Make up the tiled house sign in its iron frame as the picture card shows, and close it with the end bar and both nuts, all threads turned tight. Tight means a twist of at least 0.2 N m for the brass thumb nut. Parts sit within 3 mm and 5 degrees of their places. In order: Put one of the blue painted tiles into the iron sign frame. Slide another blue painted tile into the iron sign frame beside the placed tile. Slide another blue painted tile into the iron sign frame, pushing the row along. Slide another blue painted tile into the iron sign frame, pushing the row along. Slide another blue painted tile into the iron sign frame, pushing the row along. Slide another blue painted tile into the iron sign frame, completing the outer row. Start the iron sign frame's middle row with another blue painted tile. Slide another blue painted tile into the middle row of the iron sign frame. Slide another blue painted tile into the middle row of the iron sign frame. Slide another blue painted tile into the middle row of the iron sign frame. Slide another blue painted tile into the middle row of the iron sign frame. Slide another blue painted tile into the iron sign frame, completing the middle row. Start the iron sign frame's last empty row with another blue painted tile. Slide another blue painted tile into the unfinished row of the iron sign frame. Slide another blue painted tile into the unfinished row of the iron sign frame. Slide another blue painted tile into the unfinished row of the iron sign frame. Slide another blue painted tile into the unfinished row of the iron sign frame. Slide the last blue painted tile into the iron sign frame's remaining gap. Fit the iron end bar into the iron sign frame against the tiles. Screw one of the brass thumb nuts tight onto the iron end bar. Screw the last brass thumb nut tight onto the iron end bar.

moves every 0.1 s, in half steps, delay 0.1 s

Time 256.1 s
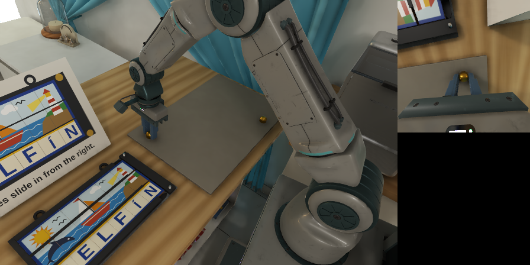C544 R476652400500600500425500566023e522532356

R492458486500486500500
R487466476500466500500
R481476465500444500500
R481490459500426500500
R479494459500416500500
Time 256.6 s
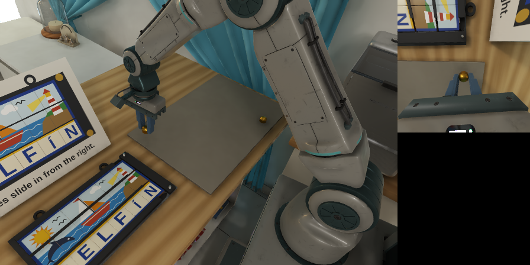C544 R473644395500600500412500547023e525528353

R479498459500412500500
R479502457500412500500e502500502
R479506457500412500500e500502502
R479506459500412500500e498504506
R479510459498424500500e496506506
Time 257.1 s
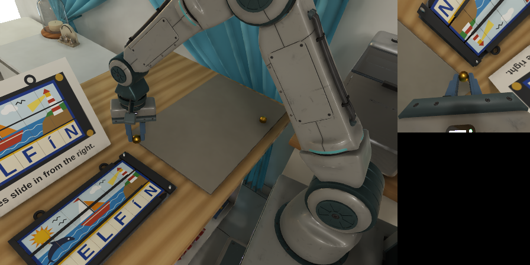C544 R467644383500600500407500463023e527527354

R481512461498442500500e492506504
R483510467500466500500
R487506478500486500500
R494504488
R498502496
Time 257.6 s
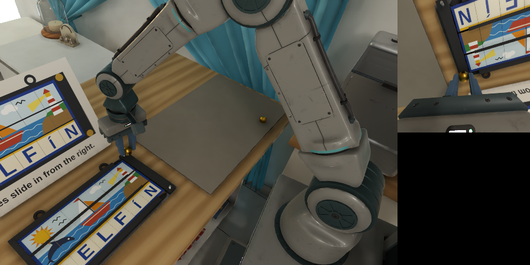C544 R463646375500600500427500432023e525529354

hold
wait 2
R498500502
R496502504
R494504506
R492504508
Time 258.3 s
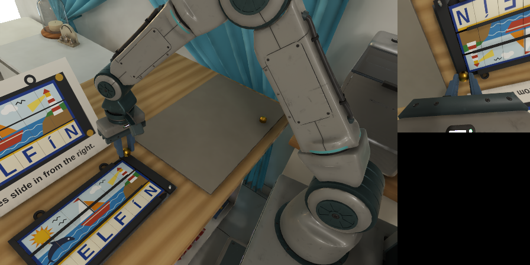C544 R462647375500600500427500432023e524529354

R492504508
R492506506
R494508506
R494508504
R498506502
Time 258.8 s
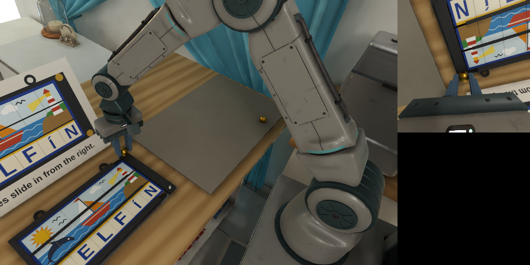C544 R460649376500600500427500432023e522531356

R500504500
R500504500
R500504500
R500504500
R500504500
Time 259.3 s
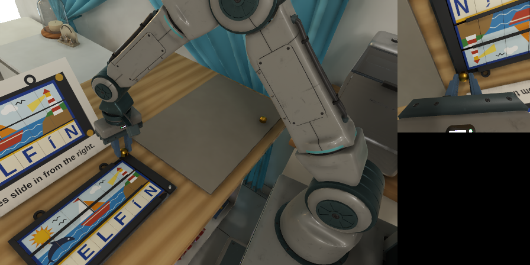C544 R460650377500600500427500432023e522532356

R500504500
R500504500
R500502498
R500504498
R500506498
R500508498
hold
R500500500
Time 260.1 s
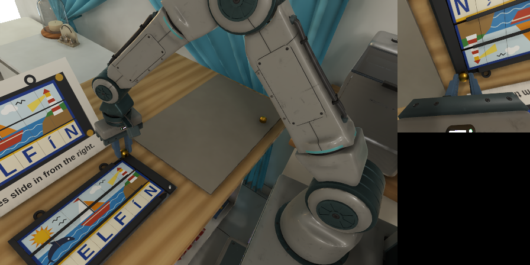C544 R460651377500600500426500432023e521532356

hold
hold
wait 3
R500500498500504500500
R500500498500522500500
R500500498502548502500
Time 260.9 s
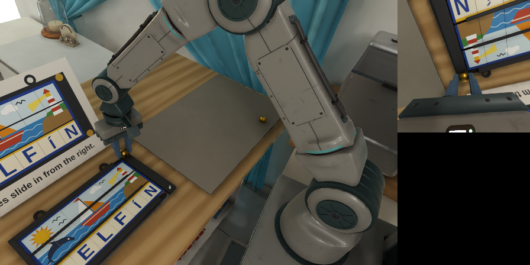C544 R460651377500600500426500433023e521532356

R500500498502580502500
R500500498500604500500
R500500498498614500500
R500500498500618500500
R500500498500618500500e479502457
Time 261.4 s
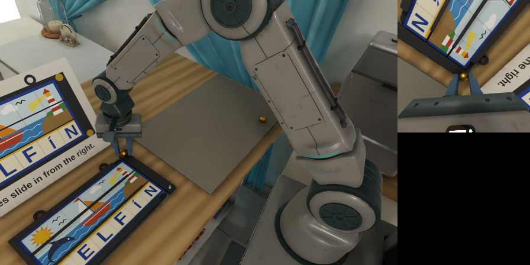C544 R460651377500600500400500509023e517532348

R500500498500618502500
R498500498500618502500
R498500498500620502500
R498500498500620502500
R498500498500618502500e477508459
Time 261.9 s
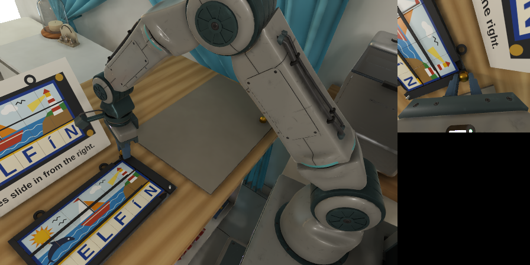C544 R461651377501600500451500587023e514532340

R498500498500618500500
R498500498500618500500
R498500498500618502500
R498500500500618502500
R498500500500616502500
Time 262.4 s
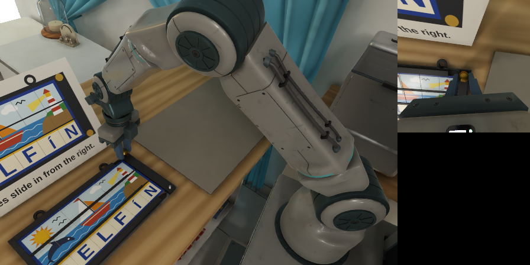C544 R461651376501600500561500579023e507536329

R498500500500616502500e479522457
R498500500500618502500
R498500500500618500500
R498500500500616500500
R498500500500616502500
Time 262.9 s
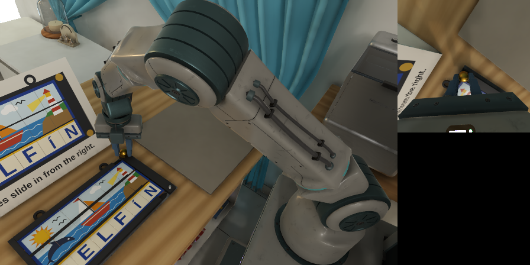C544 R460651376501600499599499486023e502542319

R498500500500618502500
R498500500500618500500e479530461
R500500500502618500500
R500500500502614500500
R500498500500596502500
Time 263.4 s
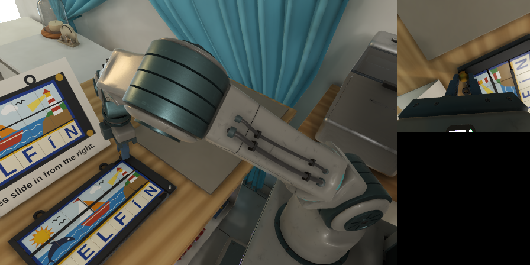C544 R460651377500600500545500411023e498547312

R500500500500574502511
R500500498500542500500e492516486
hold
R500500500500502500500
R502500502500496500500
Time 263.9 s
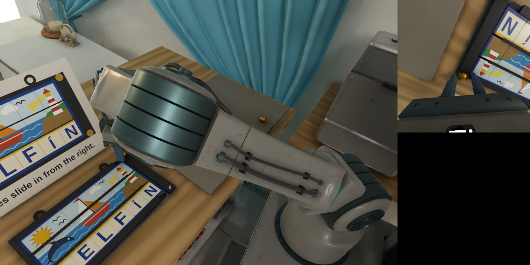C544 R460651376500600500491500400034e496552307

R502500502500476500500
R500500500500452500500
R500498500500420500500
R500500500500396500500
R502500502500384500500e515472528
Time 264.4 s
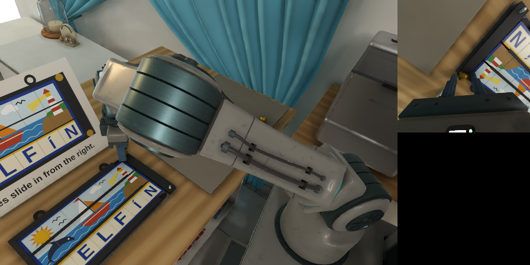C544 R460651376500600500534500406034e498547312

R502500500500382500500
R500500500500382498500
R500498500500382500500
R500500500500382500500
R502500500500382500500e519480533
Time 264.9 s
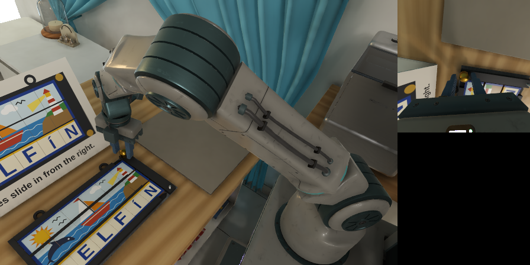C544 R460651376500600499599500484034e503540321

R500500502500382500500
R500500500500382500500
R500498502500382500500
R500500500502382498500
R500500500502382500500
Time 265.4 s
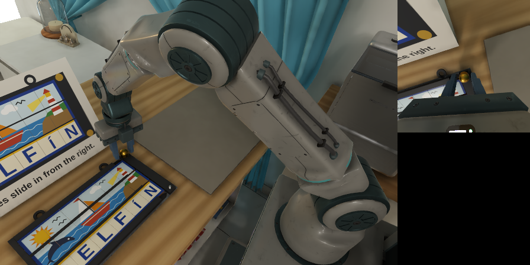C544 R460651377500600500561500579034e508535331

R502500498500384500500e517488533
R502498500500384498500
R500500500500382498500
R498500502500382500500
R500500502500382500500
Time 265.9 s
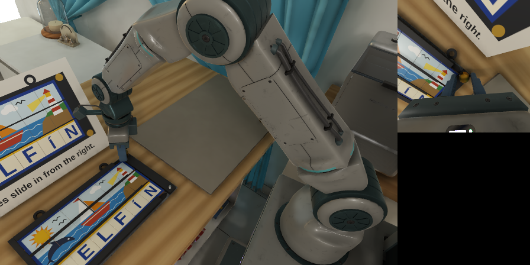C544 R460651376501600500460500592034e513533340

R500500500500382500500
R500500498500382500500e517496533
R502500500500382500500
R500500500500382500500
R500500502500384500500
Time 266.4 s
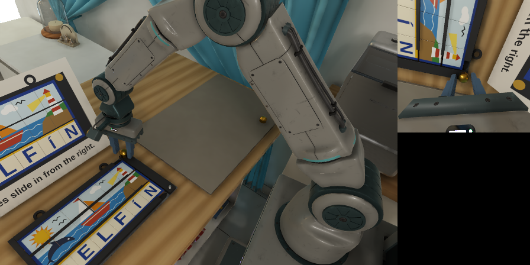C544 R460651376500600500402500520034e517532347

R500500500500388500500
R500500500500406500500
R500500500500432500500
R500500500500464500500e502500504
hold
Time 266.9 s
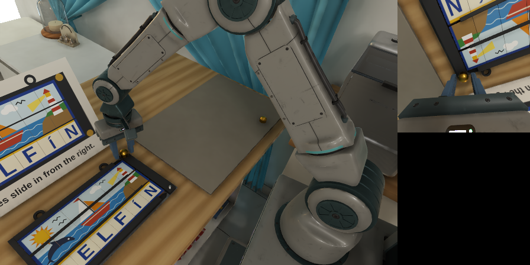C544 R460651377500600500423500436034e521532356

R500500498500498500500
hold
R500500500500500500481
hold
R498500498500504500500
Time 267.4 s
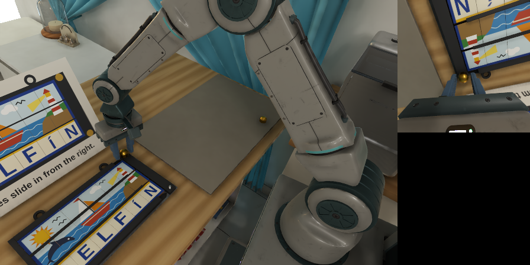C544 R460651377500600500427500432024e521532356

R498500498500524500500
R498500498500550500500
R498500498500580500500
R498500498500604500500
R498500498500616500500
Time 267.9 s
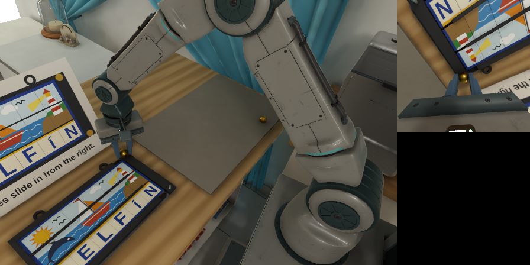C544 R460651377500600500405500468024e519532351

R498500500500618502500
R498500500500618502500
R498500500500618500500e479504457
R498500498500618500500
R500498498500618502500
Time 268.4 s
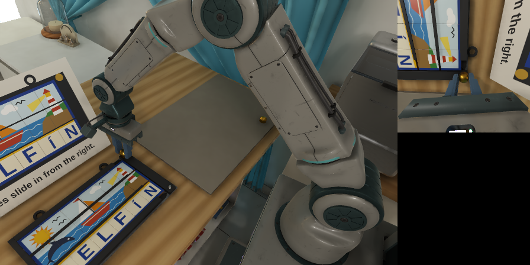C544 R460651377500600500419500559024e515532344

R500498498500618502500
R500498498500618500500
R500498498500618500500e477512457
R500498498500618500500
R500498498500616500500
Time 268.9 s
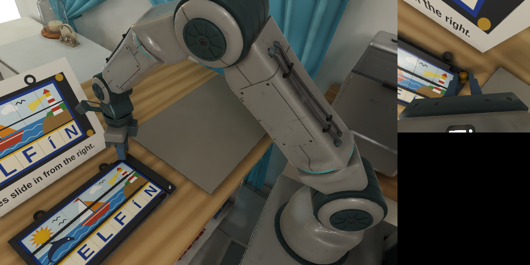C544 R460651377500600500512500599024e510534334

R500498498500616500500
R500498498500618500500
R500498498500618502500e479520459
R500498498500618502500
R498498498500616500500
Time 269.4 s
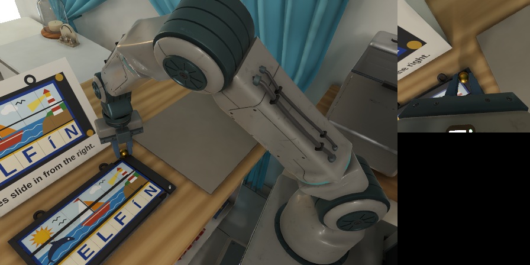C544 R460652377500600500596500527024e504539322

R498498498500616500500
R498498498500618502500
R498498498500618502500e481526463
R498498498500616502500
R498498498500616502500
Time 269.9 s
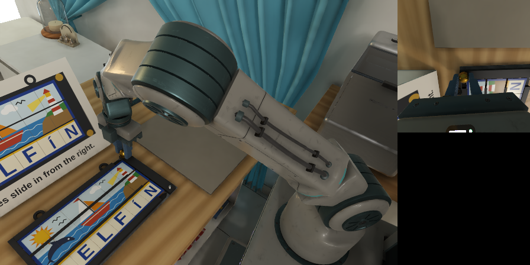C544 R460652377500600500578500437024e500544315

R498498498500614502500e483530467
R498498498500598502500
R498498498500574500510
R498498498500542500500
hold
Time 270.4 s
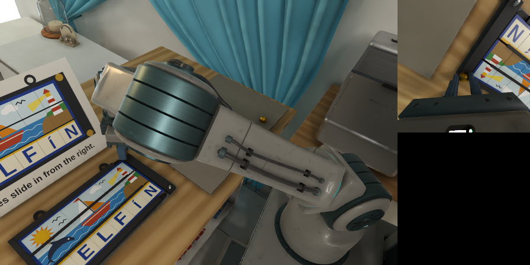C544 R460651377500600500494500400034e496552307

hold
R502500502500496500500
R502500502500478500500
R502500502500452500500
R502500502500420500500e509482520
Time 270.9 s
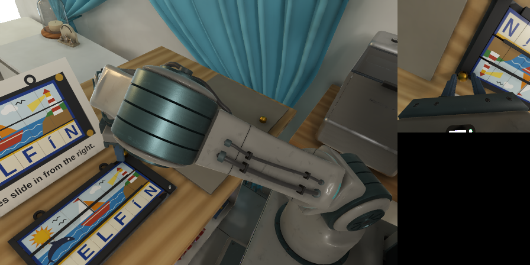C544 R460651376500600500498500400034e496551308

R500500500500396500500
R500500500500384500500
R500500500500382500500
R500500500500382498500e517474533
R500500500500382498500
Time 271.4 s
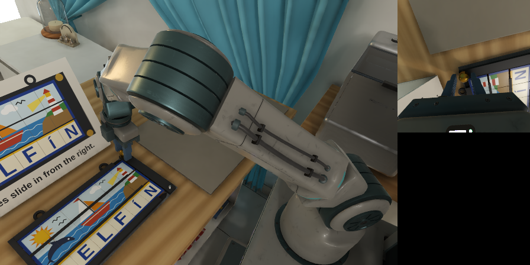C544 R460652377499600500577500436034e500544315

R500500500500382500500
R502498500500382500500e519478533
R500498500500382500500
R500500498500382498500
R500500502500382498500
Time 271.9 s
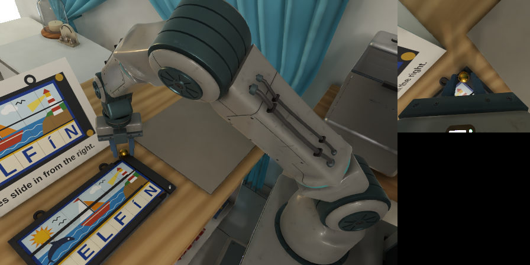C544 R460652376500600500593500537034e505538324

R500500500500382500500
R500500500500382500500
R502500500500382500500e517488533
R500500500500382500500
R500500500500382498500
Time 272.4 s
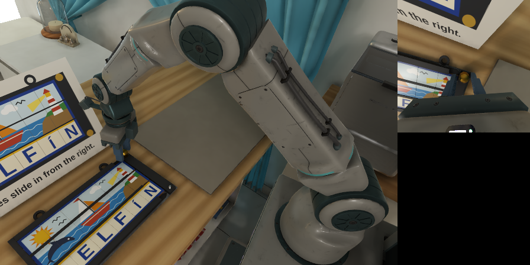C544 R460651376500600500512500599034e510534334

R500498502500384500500
R500498500500384500500
R500500498500382500500
R500502500500382500500e515498532
R500500502500382500500
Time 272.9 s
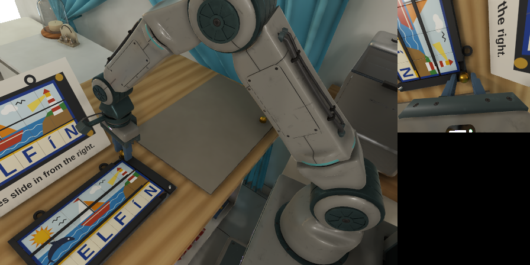C544 R460651376500600500419500559034e515532344

R500500500500382500500
R500500500500382500500
R500500500500386500500
R500500500500408500500
R500500500500434500500
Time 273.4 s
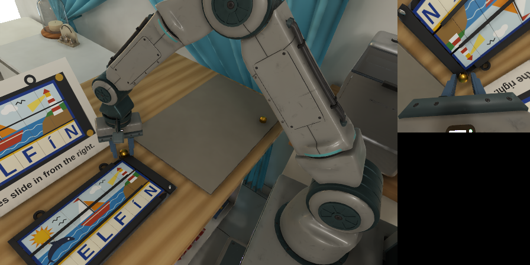C544 R460651376500600500409500458034e520532353

R500500500500464500500
hold
R500500498500498500500
hold
R500500500500500500482
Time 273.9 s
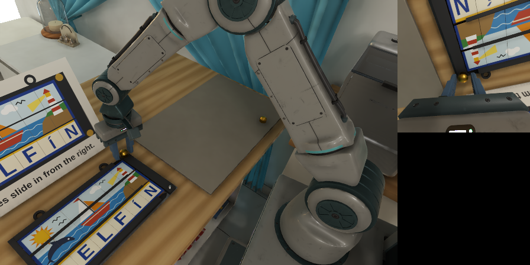C544 R460651376500600500427500431034e521532357

hold
R500500500
hold
R500500500500504500500
R500500500500524500500
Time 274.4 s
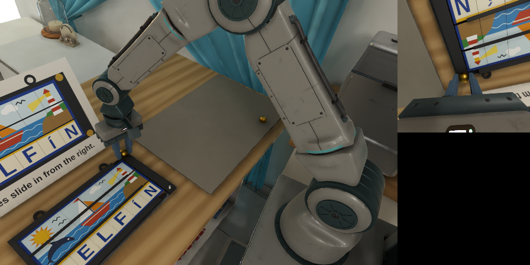C544 R460651376500600500427500432024e521532357

R500500500500548500500e489498478
R500500500500580500500
R500500500500604500500
R500500500500614500500
R500500500500616500500
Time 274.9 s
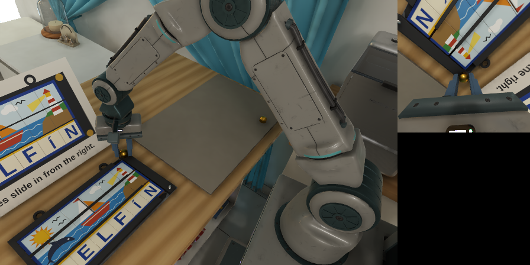C544 R460652376500600500400500499024e518532349

R500500500500618502500
R500500500500618502500e479502457
R500500500500618500500
R500500500500616500500
R500500500500616500500
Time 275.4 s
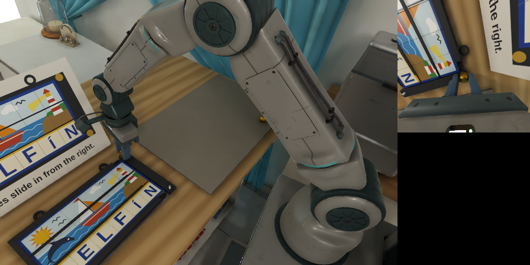C544 R460652376500600500451500587024e513533340

R500500498500616500500
R500500498500618500500
R500500498500618500500
R500500498500616500500e479516457
R500500498500616500500
